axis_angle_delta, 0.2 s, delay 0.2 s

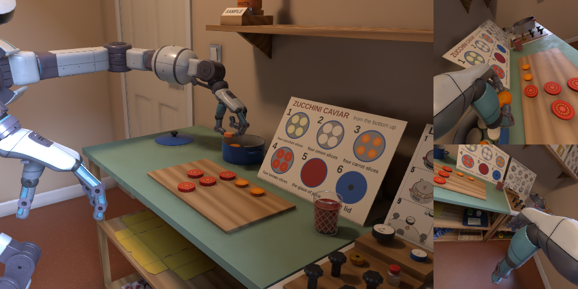R 490 -490 186, 0 0 -100, 100 0 0, 119, tips 21 -14 152, 30 130 154, 6 130 155. L 893 137 127, -7 -14 -99, -75 66 -4, 21, tips 24 -29 133, 25 -88 135, 9 -54 85. Base. Camera 731 -1199 543, 8 95 -32, 100 -9 0

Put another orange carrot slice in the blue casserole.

right position: 0.0 0.0 0.0; rotation: -0.83 0.55 -0.06 0.1
left position: 3.8 7.9 -1.8; rotation: -0.31 0.13 -0.94 8.3; gripper: 1.9; thumb: 0.0 -0.2 0.0; index: 0.0 0.1 0.0; middle: 0.0 0.0 0.0
base: 0.0 0.0 0.0
